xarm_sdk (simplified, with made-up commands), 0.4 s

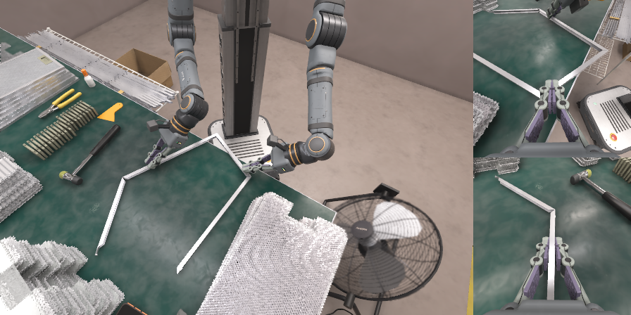R 413 -417 785, 28 -71 -64, -93 -37 0, 10. L 500 -120 787, -22 -79 -57, -96 26 0, 0. Camera 879 -245 1436, -54 13 -83, 20 98 1
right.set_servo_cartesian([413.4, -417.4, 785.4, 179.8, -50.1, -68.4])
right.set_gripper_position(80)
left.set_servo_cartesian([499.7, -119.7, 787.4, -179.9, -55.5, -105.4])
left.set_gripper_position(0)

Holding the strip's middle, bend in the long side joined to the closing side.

right.set_servo_cartesian([415.0, -417.5, 784.8, 179.8, -50.0, -68.2])
right.set_gripper_position(353)
left.set_servo_cartesian([498.5, -119.9, 780.6, -180.0, -54.8, -105.0])
